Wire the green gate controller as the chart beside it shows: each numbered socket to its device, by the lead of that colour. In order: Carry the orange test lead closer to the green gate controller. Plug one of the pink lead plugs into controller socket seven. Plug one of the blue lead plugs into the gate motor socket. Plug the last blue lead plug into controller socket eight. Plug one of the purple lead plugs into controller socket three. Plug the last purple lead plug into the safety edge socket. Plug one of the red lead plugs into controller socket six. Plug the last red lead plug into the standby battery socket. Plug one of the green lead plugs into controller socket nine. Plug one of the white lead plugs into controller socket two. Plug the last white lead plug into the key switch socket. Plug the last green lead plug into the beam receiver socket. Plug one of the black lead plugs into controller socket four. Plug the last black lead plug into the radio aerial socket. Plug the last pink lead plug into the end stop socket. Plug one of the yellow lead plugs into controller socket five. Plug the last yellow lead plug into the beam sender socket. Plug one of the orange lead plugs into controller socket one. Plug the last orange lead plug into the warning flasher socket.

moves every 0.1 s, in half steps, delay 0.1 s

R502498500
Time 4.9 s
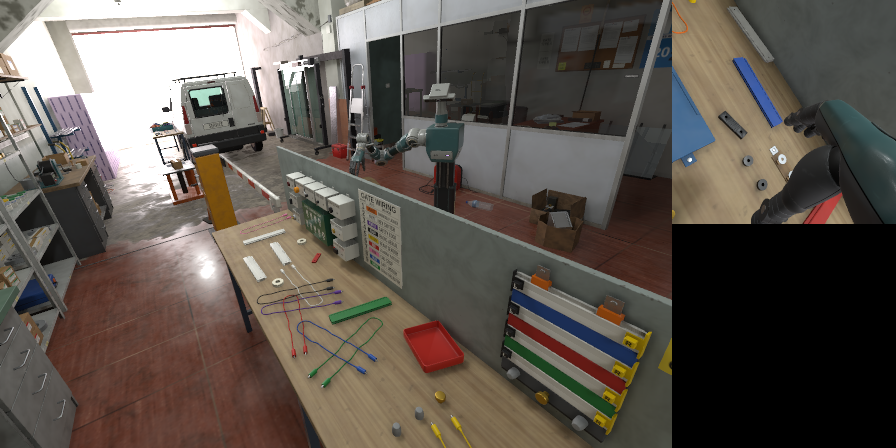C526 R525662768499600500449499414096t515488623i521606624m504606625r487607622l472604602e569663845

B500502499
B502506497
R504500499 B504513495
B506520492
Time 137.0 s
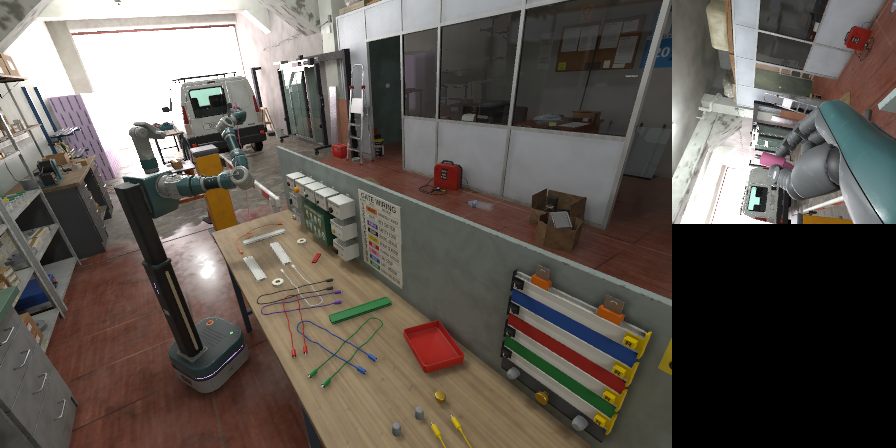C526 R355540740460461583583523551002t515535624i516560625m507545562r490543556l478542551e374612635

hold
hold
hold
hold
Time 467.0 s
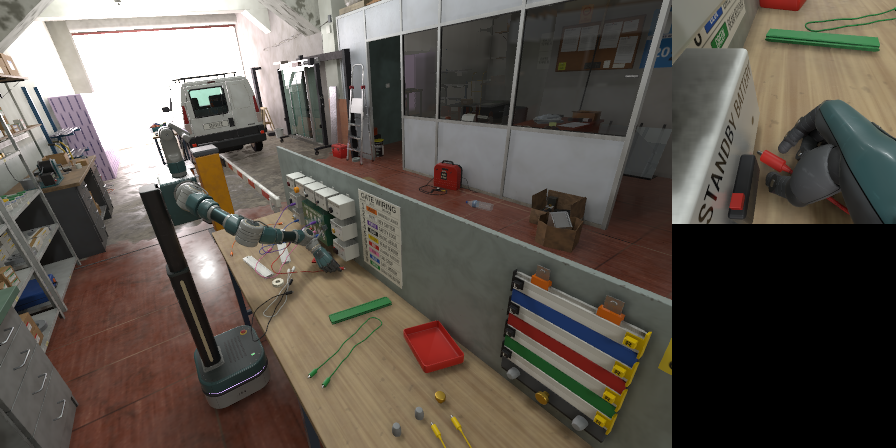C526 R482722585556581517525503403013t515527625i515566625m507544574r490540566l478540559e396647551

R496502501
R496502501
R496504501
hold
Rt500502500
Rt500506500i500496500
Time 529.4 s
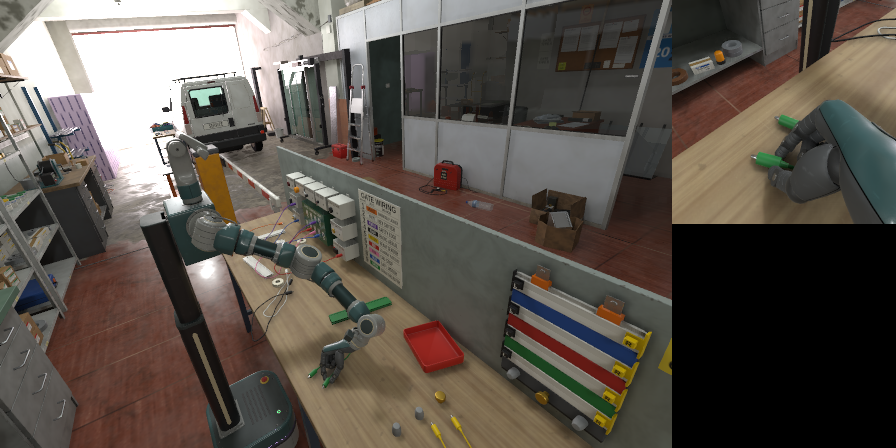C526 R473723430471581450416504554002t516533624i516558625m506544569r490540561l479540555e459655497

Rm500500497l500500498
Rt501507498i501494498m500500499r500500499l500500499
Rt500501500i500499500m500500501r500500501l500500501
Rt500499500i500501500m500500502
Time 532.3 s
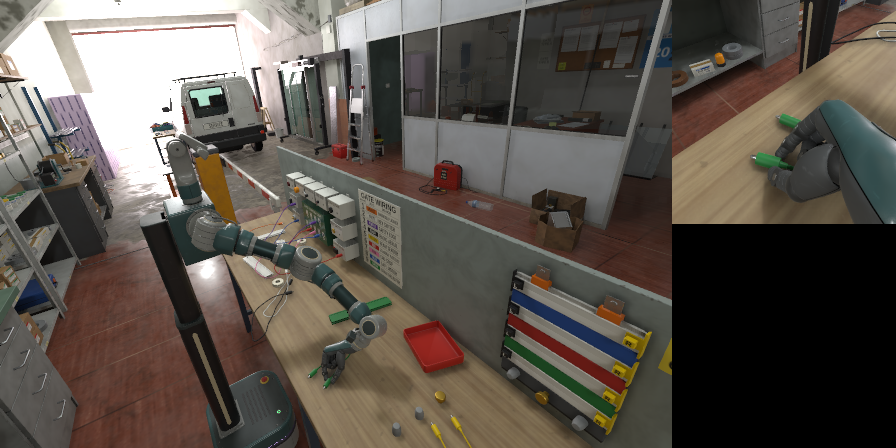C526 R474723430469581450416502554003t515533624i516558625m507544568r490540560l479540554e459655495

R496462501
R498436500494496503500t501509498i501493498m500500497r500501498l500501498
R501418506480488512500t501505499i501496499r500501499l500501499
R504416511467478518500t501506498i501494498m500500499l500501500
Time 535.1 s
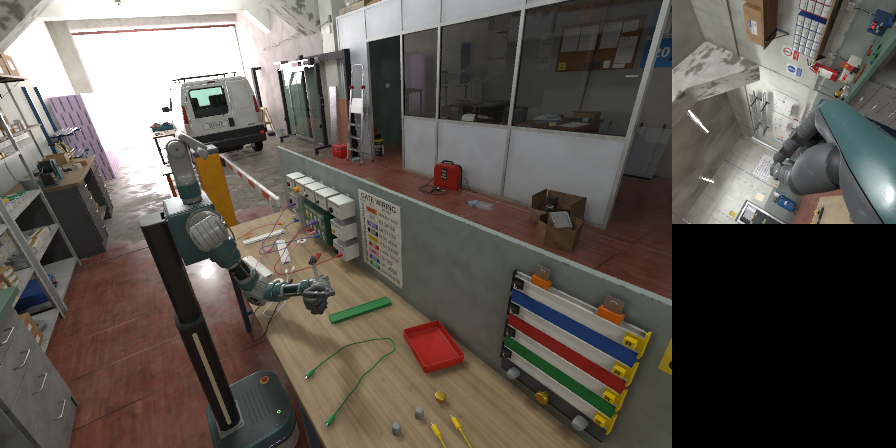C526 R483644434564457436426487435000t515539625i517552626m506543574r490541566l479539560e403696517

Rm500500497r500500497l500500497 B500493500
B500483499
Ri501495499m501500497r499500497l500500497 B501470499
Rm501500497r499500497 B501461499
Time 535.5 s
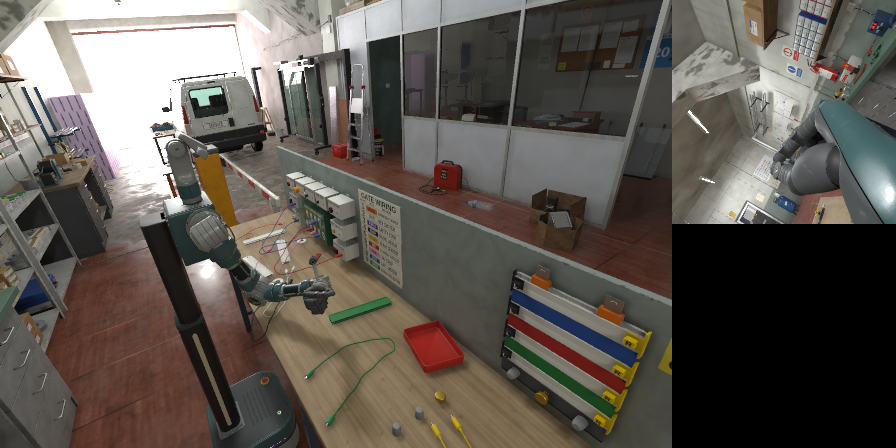C526 R484643433564457436425487435000t515540624i517551625m506543572r491541564l479540557e405696514

B501457499
Rl501501499 B501458499
Rt500503499i500496499r500501499 B501464499
B501475499
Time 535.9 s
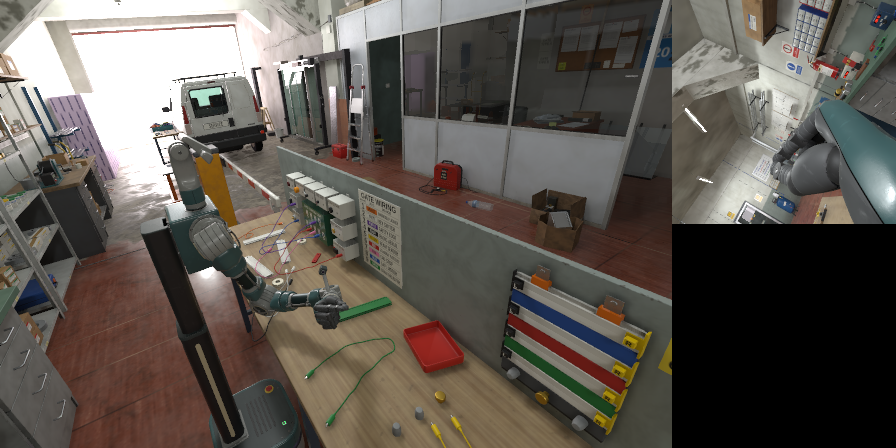C526 R493644416563457435425487435000t515540624i517551625m507543569r490541561l478540555e414696499

B500488499
Rt501505499i501497499
hold
hold
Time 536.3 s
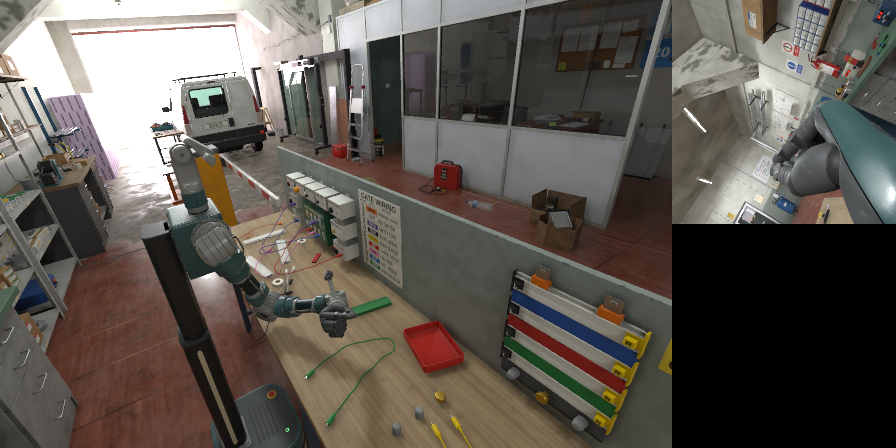C526 R496644411563457435425487435000t515538624i517549625m507543569r490541561l479541555e417696494

Rt500505499i500499500r500500501l500499500
Rt500504499i500500499m500500501l500499501
Rt500505498i500499499m500500502r500499502l500499502
Rt500505498i500497499m500500501r500500501l500500501
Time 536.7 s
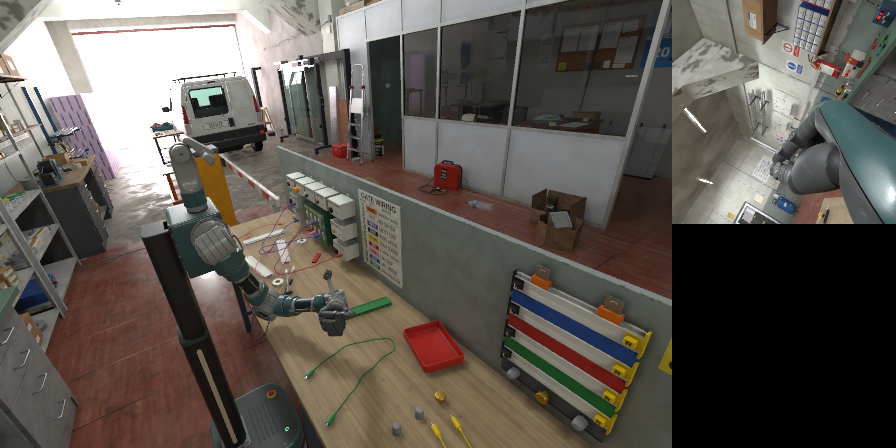C526 R496644411563457435425487435000t515539625i517551625m507543569r490541561l479540555e417696494

Rm500500499r500500499l500500499
hold
hold
R497498494511506502500t501503499i501497499e515494505
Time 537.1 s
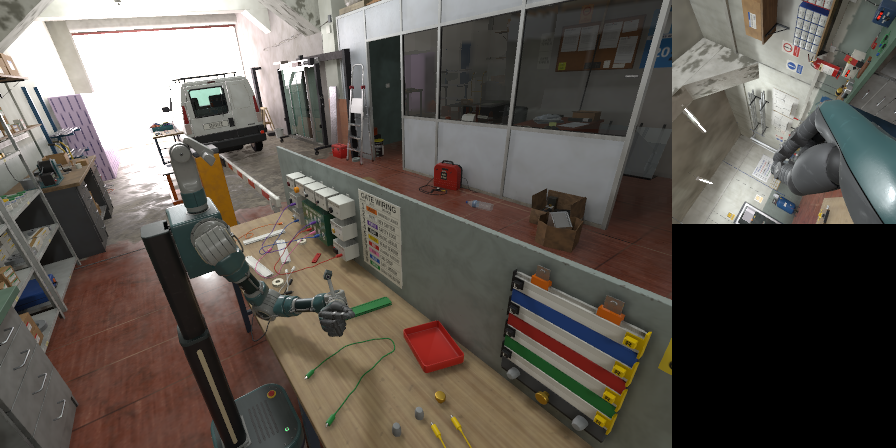C526 R496644411563457435425487435000t514540624i517552626m507543569r490541561l478540555e417696494

R498496486521512506500t500497500i500503500m500500501r500500501l501500501e530488511
R498492478532518508500t500488501i499513501m499500504r500499503l500500503e550480516
R497496474541524511500t500484500i498518500m499500505r500499505e563472513
R495504472546526510500r500499503l500500502e570470506
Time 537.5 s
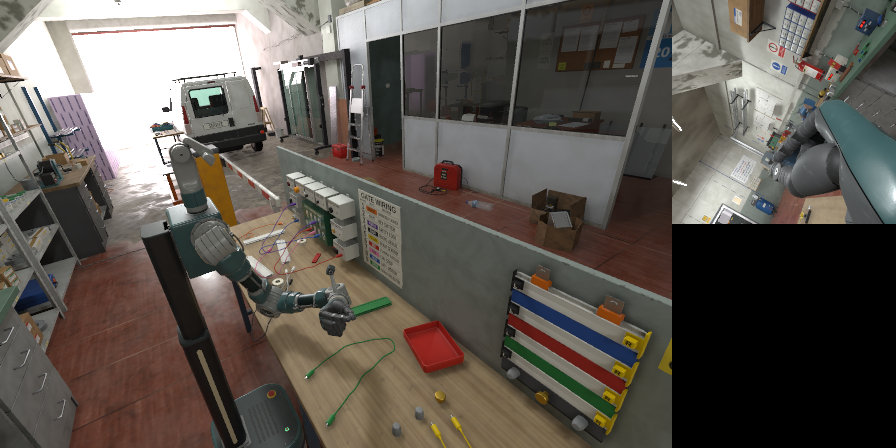C526 R496644408559469426421492440000t514537624i517555626m507543570r490541562l478539556e422694496

R493512473548526508500m500500502r500500502l501500502e568470494
R489520473548526506500t500498500e564472484
R486530476545528504500e563466489
R484540478545528502500e563460503
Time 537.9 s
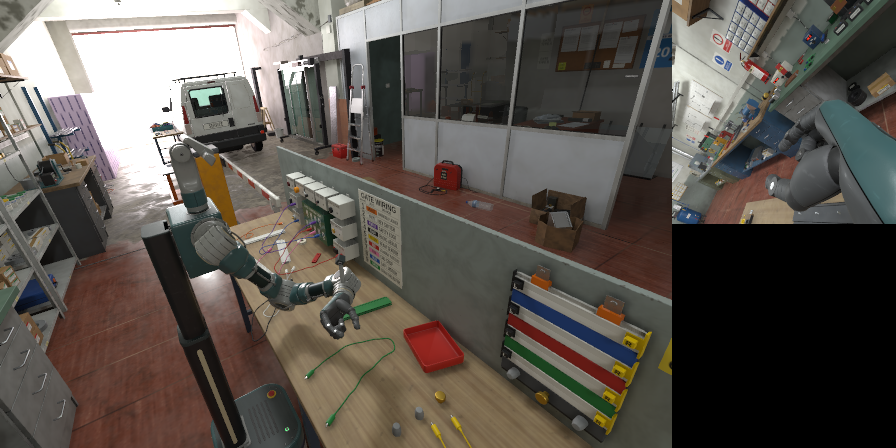C526 R494648401545500411411505455017t515524624i515570626m506543574r490540566l479539559e436688495

R483548483545530500500e564452507
R479558487545530500500e560454504
R478568490544532498500e554456496
R477578494544534496500e549460489
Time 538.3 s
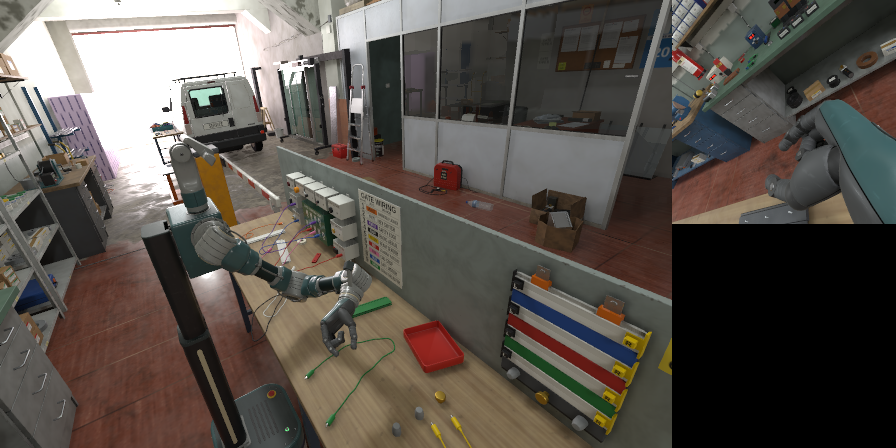C526 R491659397525530408404515478017t515524624i515570626m506543574r490540566l479539559e448679496

R477584498542536497500
R479592506538538497500e542460484
R480598512536540498500e541460480
R483602521536540500500e537468469
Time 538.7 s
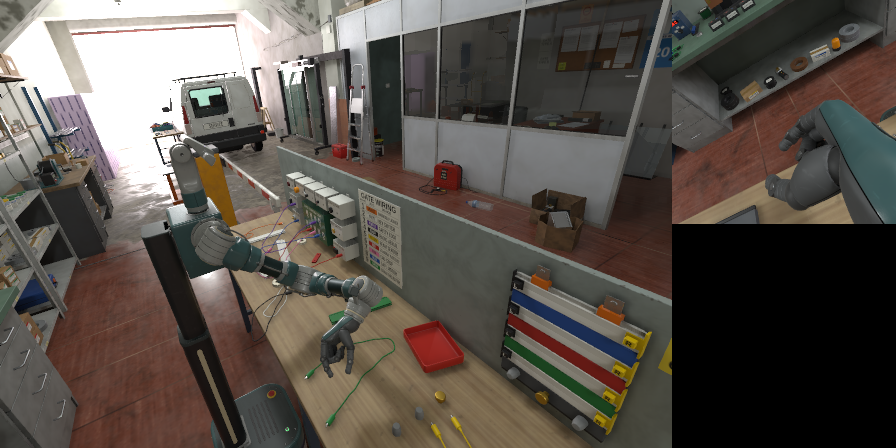C526 R486678397504556418402519509017t515524624i515570626m506543574r490540566l479539559e457672494

R486600525537540502500e538464463
R493592528533538504500e546448463
R499580531527534505500e548438463
R501560528521524504500e538448465
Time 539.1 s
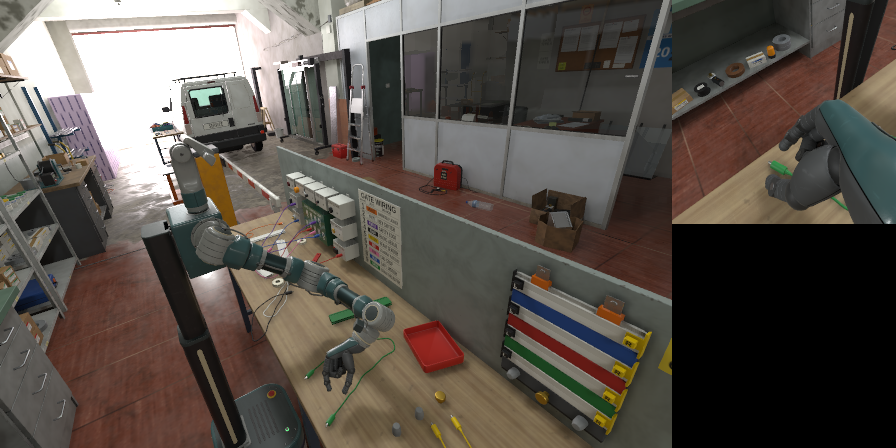C526 R483700402481575436409512541017t515524624i515570626m506543574r490540566l479539559e465663488

R500538520515516503500e527464467
R498518511508508501500e514480477
hold
hold
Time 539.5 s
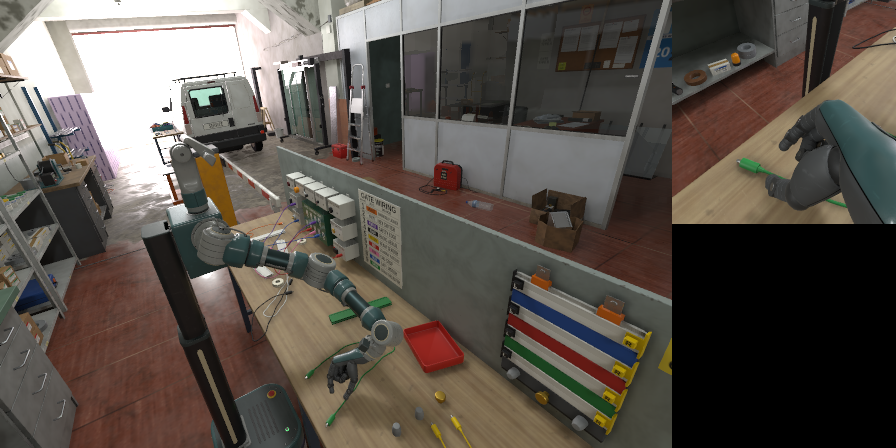C526 R483710407471581448415503553017t515524624i515570626m506543574r490540566l479539559e471655483

hold
hold
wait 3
R480518479500506502500t501501500i500499500
R468540459503512504500t501506499i501495499m500500499r500500499l500500499
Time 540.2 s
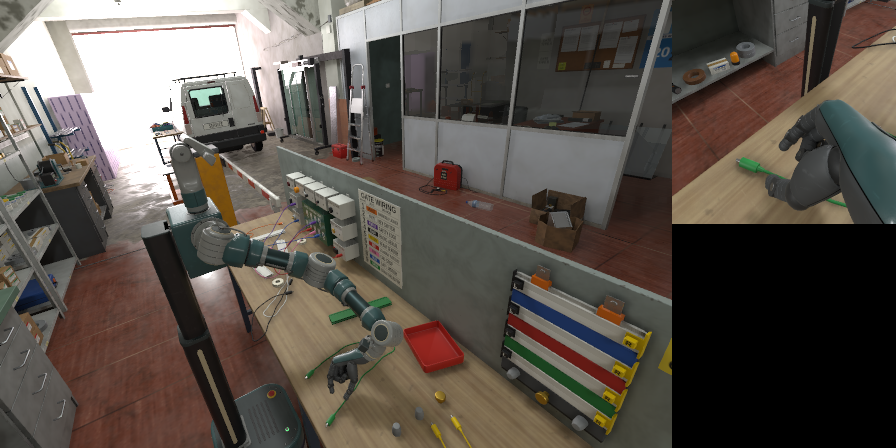C526 R483710407471581449415504553017t515524624i515570626m506543574r490540566l479539559e471655483

R465558451502512502500t500502500i500498500m500501500r500501500l500499500
R473558464502508500500t500502500i500498500m500501500
R483538485500504500500t500505499i500495499m500500499r500500499l500500499
Rt500499500i499500500m500500501r500499500l500501500
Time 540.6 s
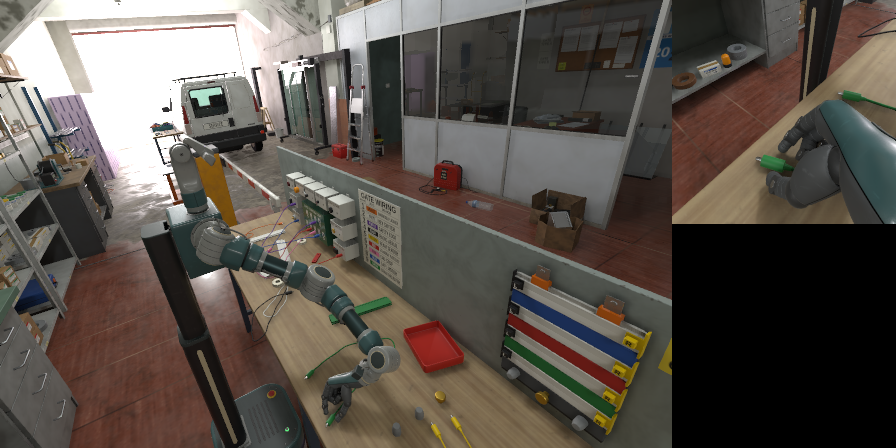C526 R477722398466581452420501560013t515527624i516567625m506544574r490541566l479539559e470660471

Rt500503499i500496499m500500499r500500499
Rt500497501i500503501m500500501r500500501l500500501
hold
R496500499t500498501
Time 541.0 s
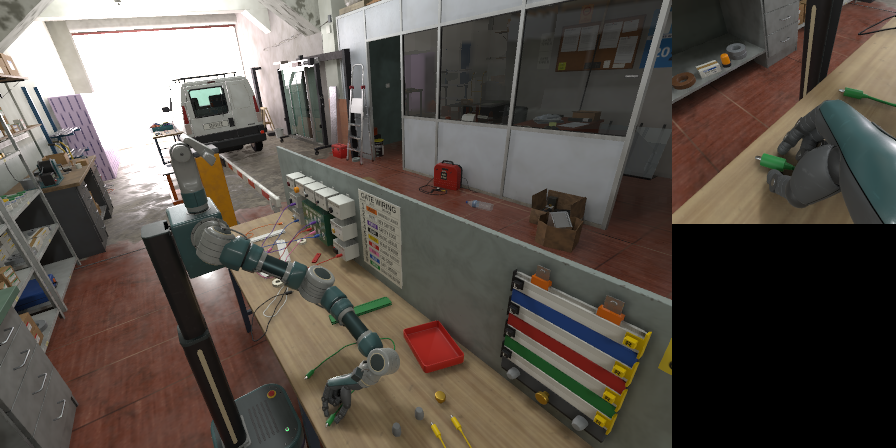C526 R477722399466581452420501560011t515528624i516566625m506544574r490540566l478539559e469660470

Ri499501500
R496500501
R498502500
hold
R498502500
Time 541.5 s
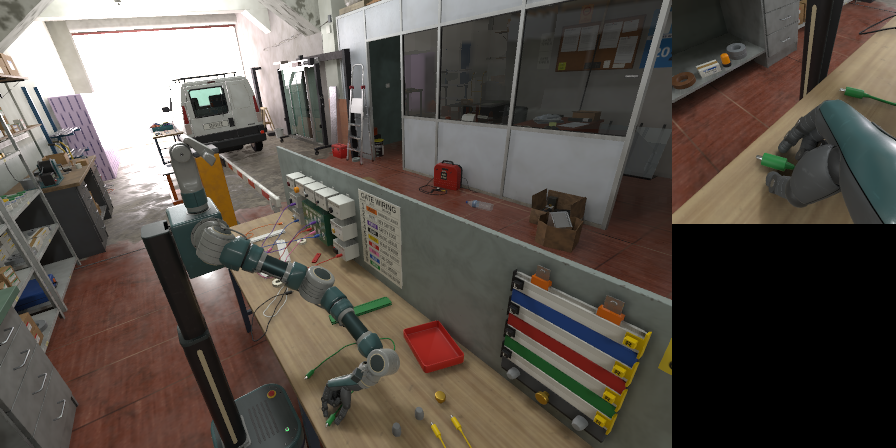C526 R477723398466581452420501560013t515527624i515568626m506544574r490540566l478539560e469661470

hold
Rt500503500i500497500
Rt500505500i500495500
Rt500505500
Rt500504500i501494500
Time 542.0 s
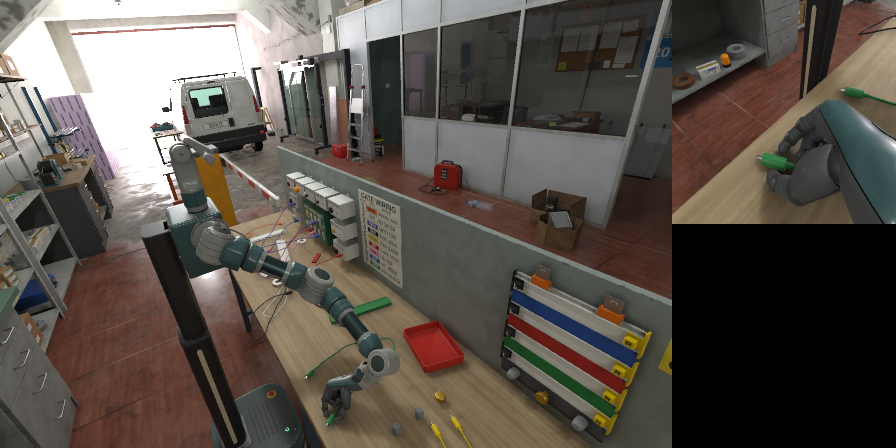C526 R477723398465581452420501560011t515529624i515567626m506544574r490540566l478539560e469660470

R496500501t500504500i501494500
Rt500504500i501493500
Rt499504500i500493500
Rt500501499i500496498
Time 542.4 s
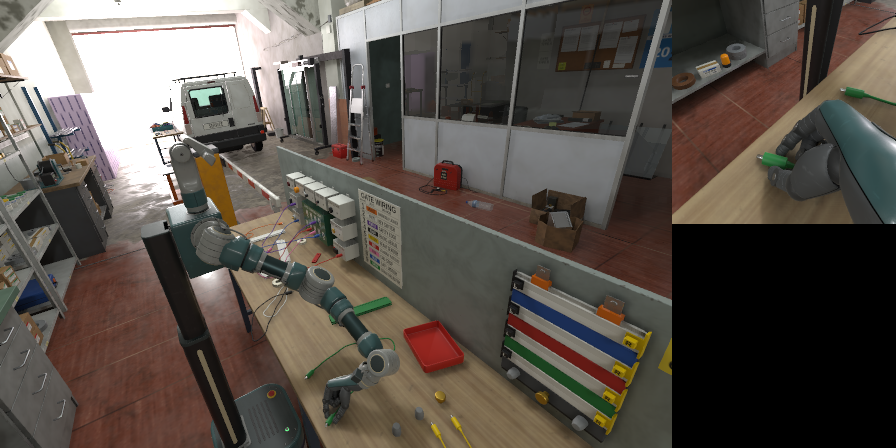C526 R477723398466581452420501560003t515534625i516561626m506544574r490540566l478539560e469661470

Rt501506498i501492497m500500498r500500499l501500499
R498502500t501511496i502489495m500500497r500500497l501500497
Rt501509497i501492497m500500497
Ri501491497m500500497r500500497l501500497
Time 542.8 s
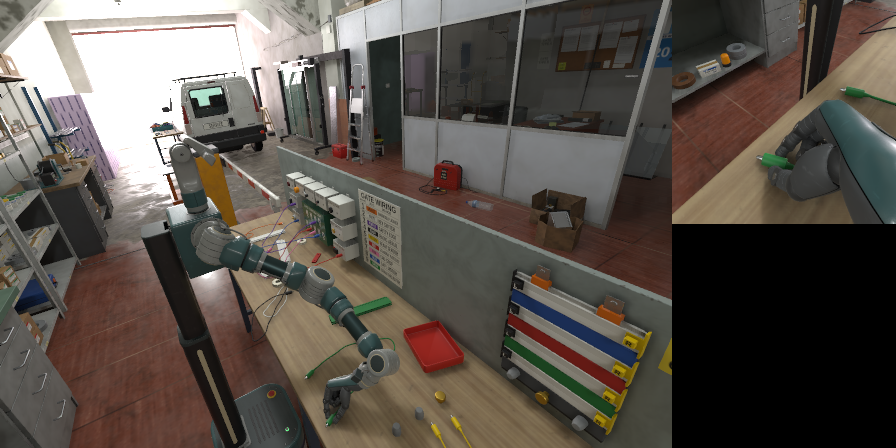C526 R477723398466581452420501560002t516534624i516559626m506544573r490540565l479539558e469661470

Rt500509497i501490497m500500497r500500497l501500498
Rt500511497i501489497m500500497r500500497l501500498
Rm500500497r500500497l500500498
Rm500500497r500500497l500500498
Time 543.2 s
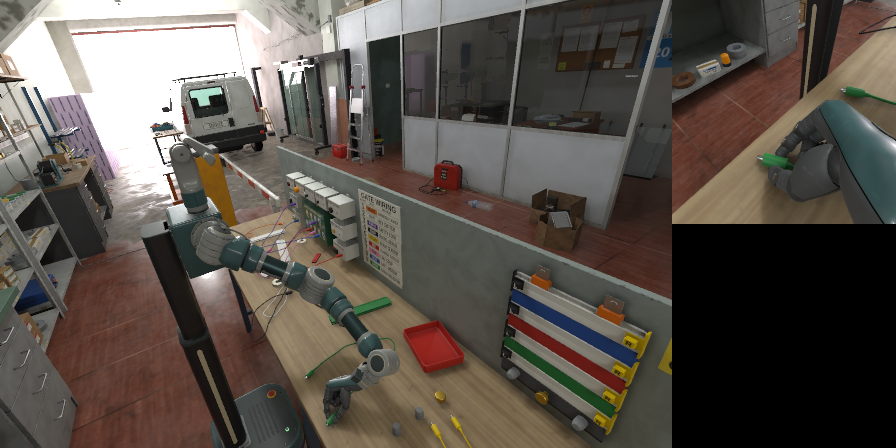C526 R477723398466581452420502560002t515534624i516558625m506544569r490540561l479539555e469661470

Rm500500497l500500498
hold
Rm500500497r500501498l500501498
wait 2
R498470502t501516494i502485494m500501499r499502499l500501500
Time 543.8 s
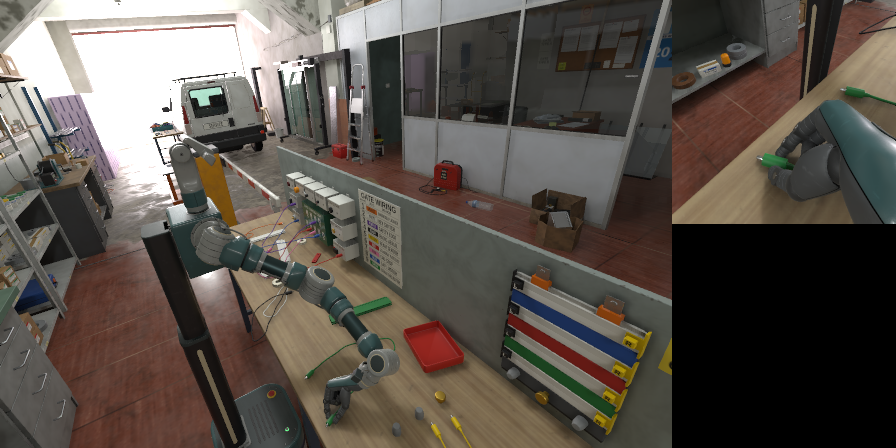C526 R477723398466581452420501560002t515534624i516558626m507544564r491540557l479540551e469661470

R499442504496498501500t501517494i503484494l500501500
R506424509483490507500t502515495i503487495
R511422518468480514500t502513496i502488496r500502499l500501499
R518430523458474516500t502515495i502487495
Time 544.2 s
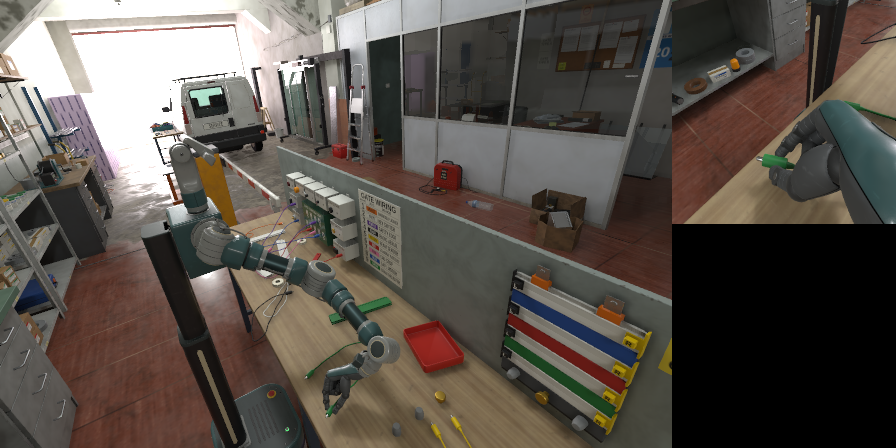C526 R478711399466576444417503555002t515534624i517558626m507545563r490542556l478541551e470658476

R518442523454472516500t502516494i501485494
R516450522454472516500t502517494i502484494
R516452520456470514500
R514452520455468512500
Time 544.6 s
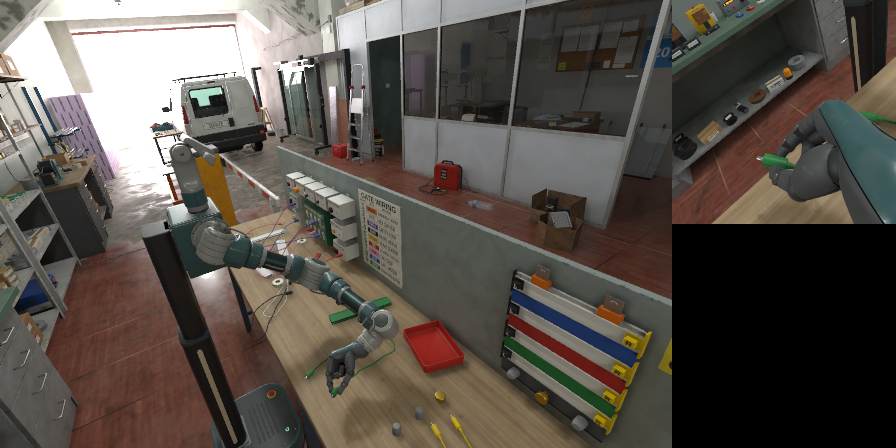C526 R482698403473550418407508536002t515535624i516558626m507545563r490544556l478542550e465663491

R514452520457466510500
R514450520459464507500e441548535
R513448518458464505500e430560519
R511450518460462503500e419570504
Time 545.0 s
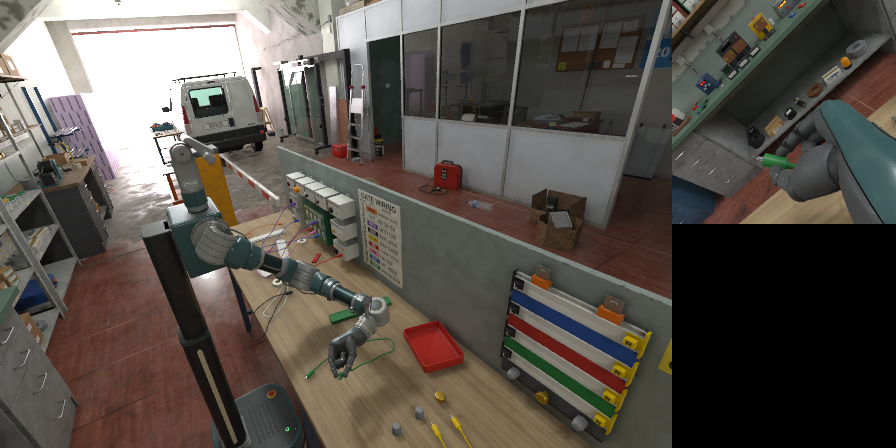C526 R487687406493521403401509509002t514535624i516558626m507545563r490544556l478542550e454672501

R509450517462460503500e424558506
R509450519464460500500e429544513
R509448519463458498500
R509446517465458498500
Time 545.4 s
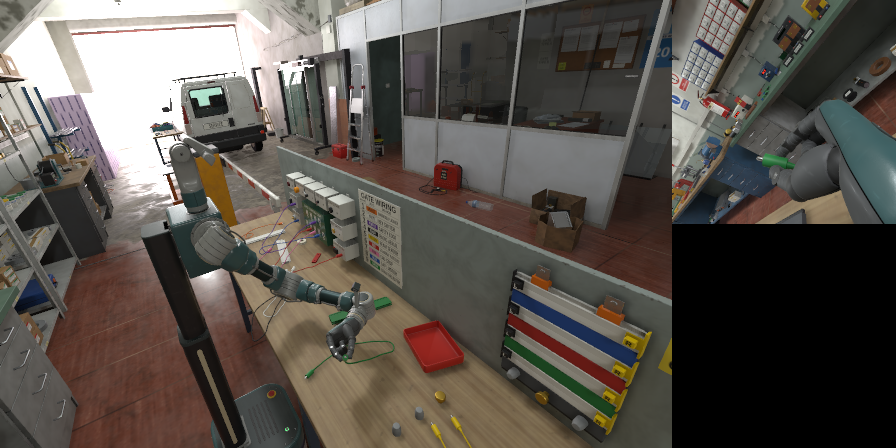C526 R491675409521494402403506478002t515535624i516558626m507545563r490544556l478542550e438684503

R509446515467456498500
R509446515469454495500
R507446515471454495500
R507444515475452494500
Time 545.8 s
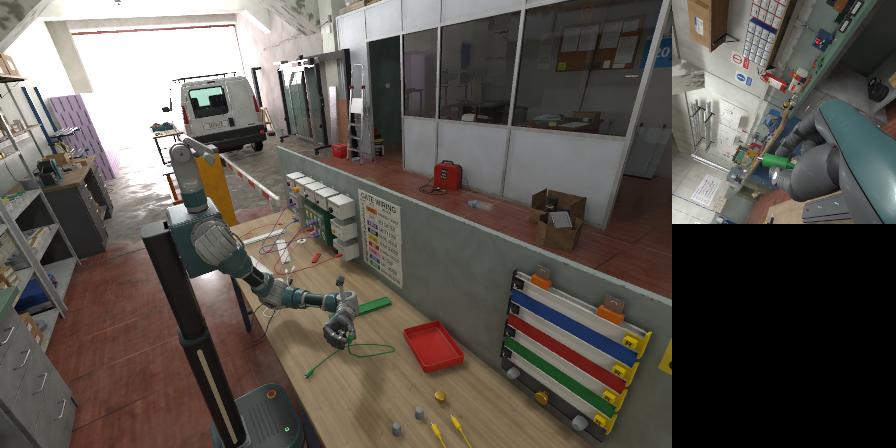C526 R494663413550472418415500448002t515535624i516558626m507545563r490544556l478542550e423691503

R507444515476452492500
R507444515476450492500
R506444513478450492500
R504444513481450493500
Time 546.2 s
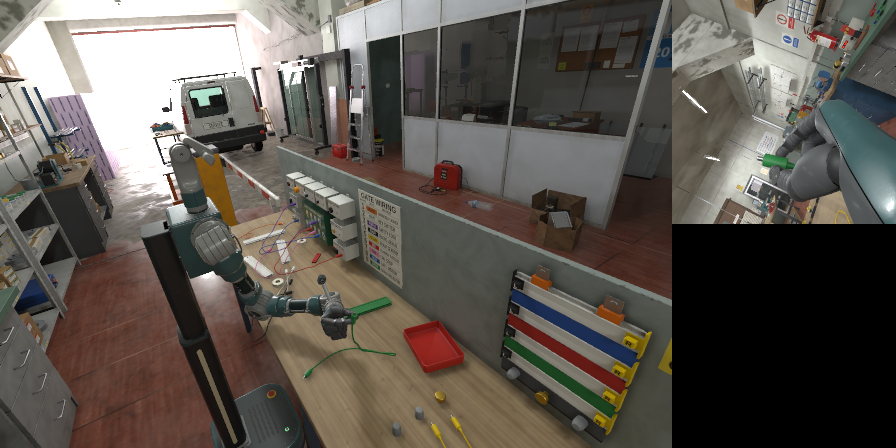C526 R497651417573457447438492422002t515535624i516558626m507545563r490544556l478542550e409697496

R504442513482448493500
R505442515484448493500t504517494
R505442515488448492500
R503442516491446494500
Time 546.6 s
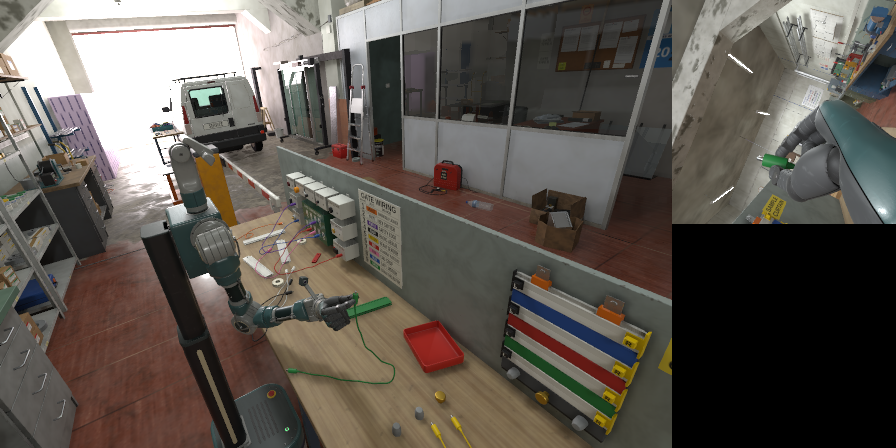C526 R500639422584449482470484406002t515535624i516558626m507545563r490544556l478542550e399701484

R500442514493446495500t502515495i502486495
R500446514495452497500t502517494i503484494
R499452516498458498500t502513496i502487496m500500499e566488574
R497456519500458500500t502507498i501493498e582482583
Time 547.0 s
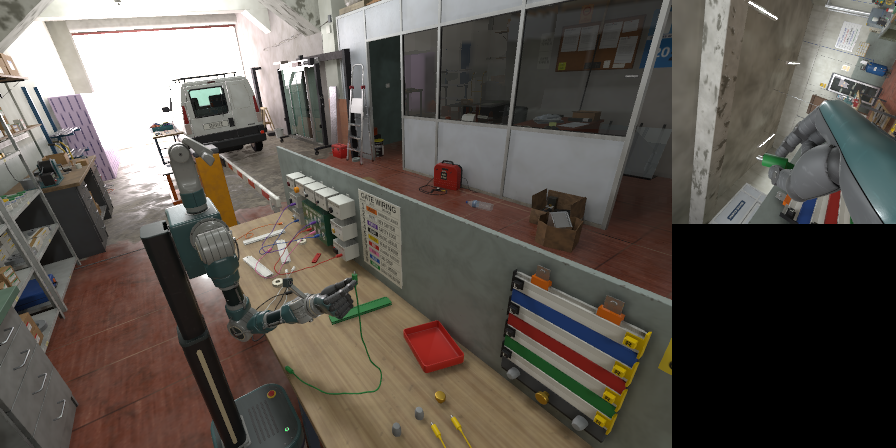C526 R500627425583446515505481402002t515535624i516558626m507545563r490544556l478542550e398702477

R500460520503456504500t502509497i501491497e559488524
R497454515505452505500t501508498i501493498e533500458
R492450512508450509500i501492497m500500501r500499501l500500501e528504430
R489450516510448512500t501511497i502490497
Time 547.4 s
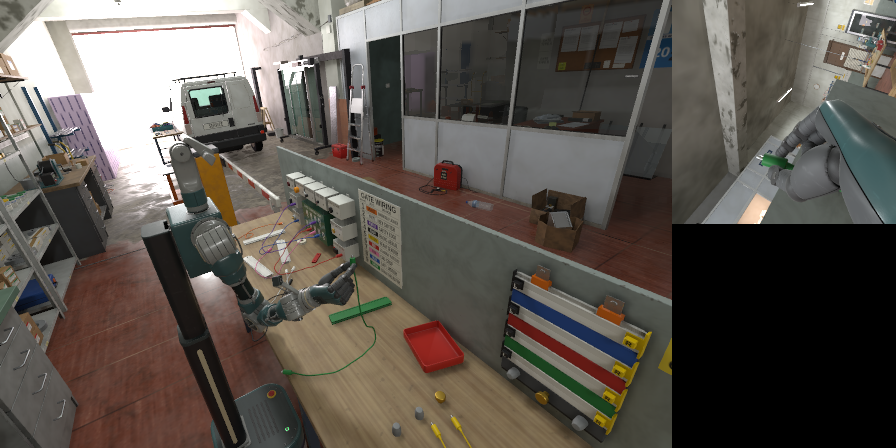C526 R500618430575446539536484408003t516534624i516559626m507545562r490544556l478542550e411700484

R490452522511448516500t501508498i501493498
R490464536507450519500t501510497i501491497
R493480550502452520500t501508497i501491497r500501499
R499506573491452520500t501509497
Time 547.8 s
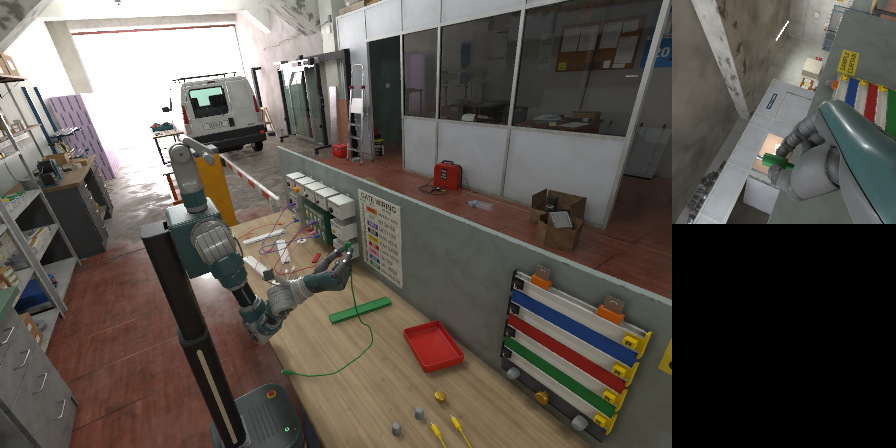C526 R498610436563452561568495427002t516534624i516559626m507545563r490543557l478542551e417699469

R505532597478452516500t501511496i502489496e478500455
R509550608473456517500t501513496i502488496
R510556612471460521500t501515495i502486495
R508560610470464526500t502516494i503485494
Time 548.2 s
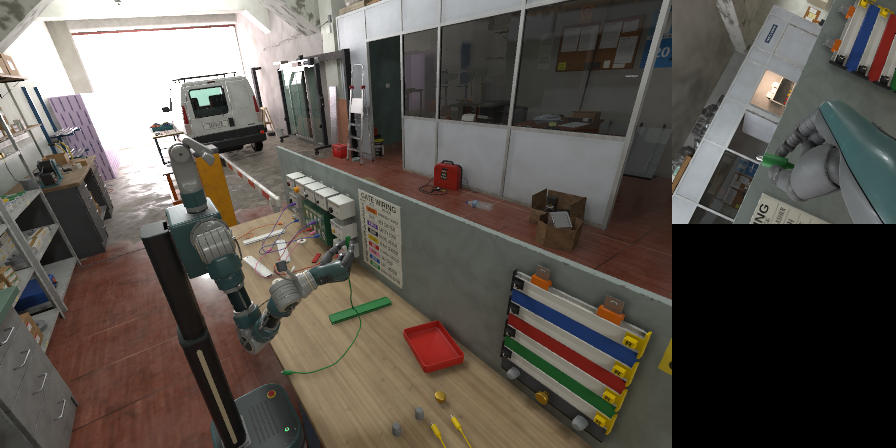C526 R499618457544470585588498453002t515534624i516559626m507545563r490543556l478542551e413699459

R507566606468468528500t502517494i503484494
R505570605467472532500
R502572603468476534500m500500499
R498574600466480535500e517488471
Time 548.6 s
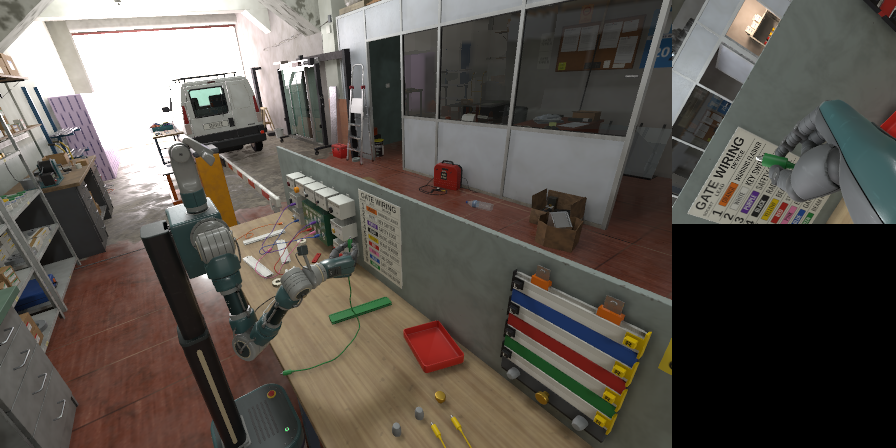C526 R500633480527498596596510473002t515535624i517559625m507545563r490543556l478542551e411698451

R495578598466482535500e526488477
R493582595464484535500e531486480
R488586592462488535500
R481588587461492531500
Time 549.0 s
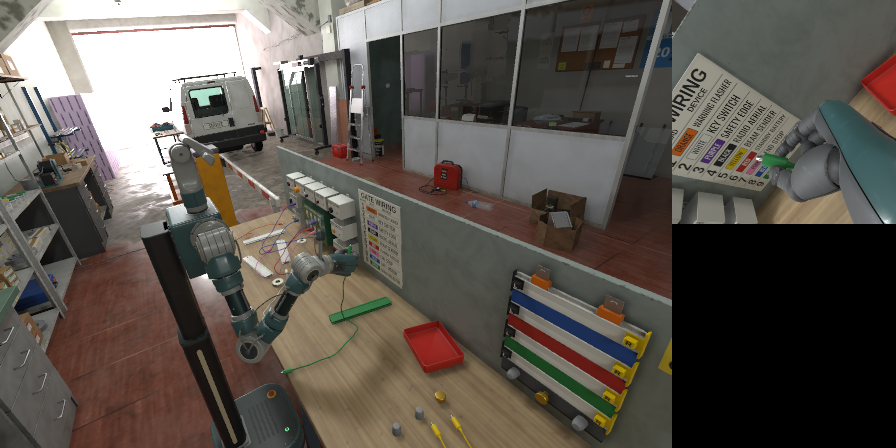C526 R499651500512527595594528480002t515535624i516559625m507545562r490543556l478542551e415696447

R474590584461496529500
R465592577460498525500
R456594571459500520500
R444596561462502513500
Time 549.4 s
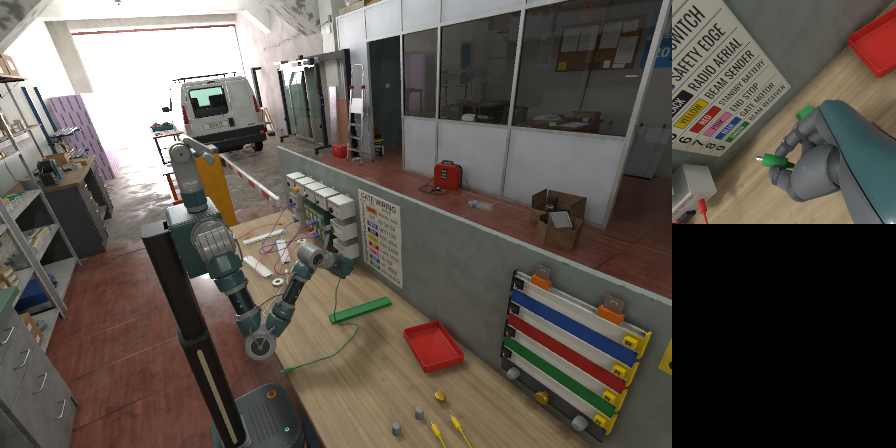C526 R493672516501555584587540472002t515535624i516559625m507545562r490543556l478542551e421694447

R434596552462504505500
R426592540467506496500t502512496i501488496l501500499
R422582528469508487500t502507498i500493498
R420572516474508482500m500500501l501500500e411514494
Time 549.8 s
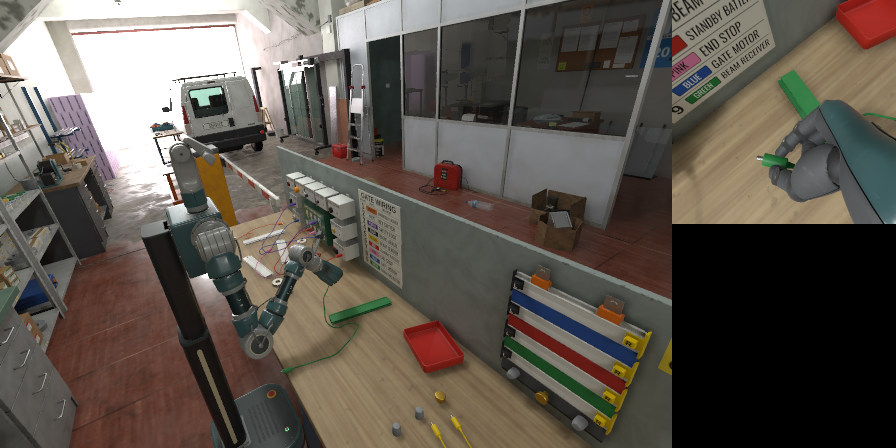C526 R480693526504574567585533460002t515535624i516559626m507545562r490543556l478542551e415697450

R422562506480508477500
R425558501485506474500r499499501
R433554500487506474500
R458564514490504479500e444492482
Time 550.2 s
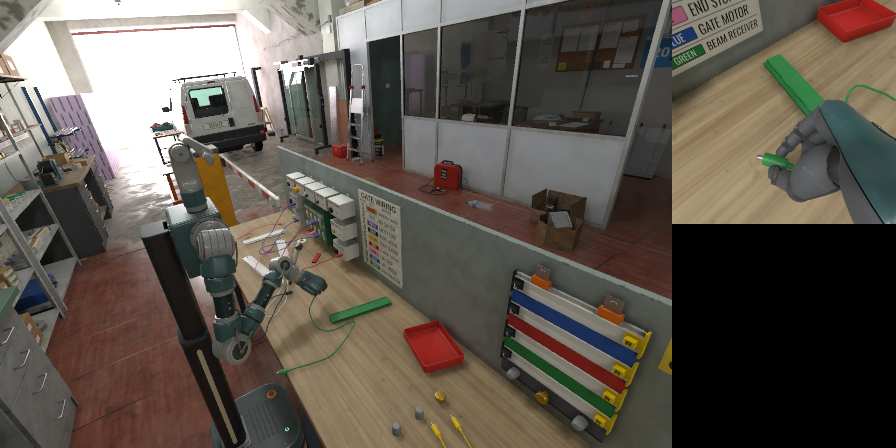C526 R464706526519581556587512452002t516534624i516559626m507545563r490543556l478542551e396698446

R487576531494502487500e476500504
R508570535e499506516
R514550530t501508498i502491497
R509526517i501492498
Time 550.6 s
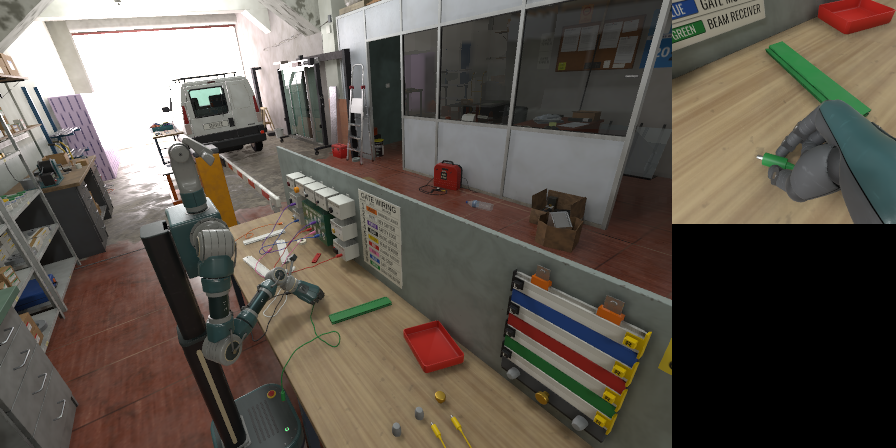C526 R462720532527581553587503450002t516534624i516559626m507545563r489542557l478542551e388698446

R503510506
hold
hold
Rt500508498
